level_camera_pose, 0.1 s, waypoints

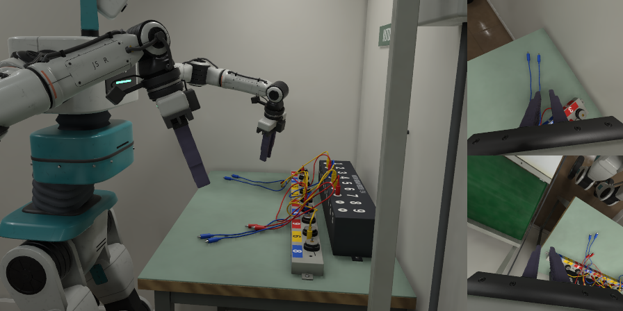R -60 222 778, 33 94 8, -22 0 97, 22. L 119 359 1558, -11 93 35, 53 -24 81, 22. Base. Camera 1251, 0 22 97, 100 -1 0
R485555445533594508478500597022 L530590640489593535553476581022 B500500500

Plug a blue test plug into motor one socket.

R485556445534594508478500598022 L522595646470586542561484577022
